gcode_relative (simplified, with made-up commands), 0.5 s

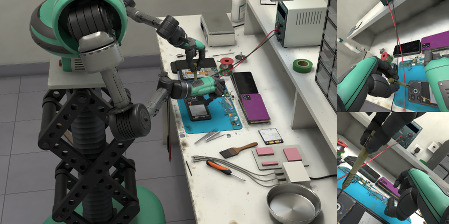R 429 51 816, 61 12 -79, 77 16 62, 16, tips 17 25 106, 17 68 107, 6 44 74, -10 41 66, -21 39 60. L 361 142 891, 3 3 -100, -84 -53 -4, 6, tips 16 -36 125, 24 -56 125, 6 -58 126, -10 -42 61, -21 -40 55. Base. Camera 75 -1509 1888, 9 81 -58, 99 -12 -1

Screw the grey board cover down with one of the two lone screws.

T2 G91 G1 X1.6 Y-2.5 Z0.5 A3.3 B1.3 C0.0 S0.0
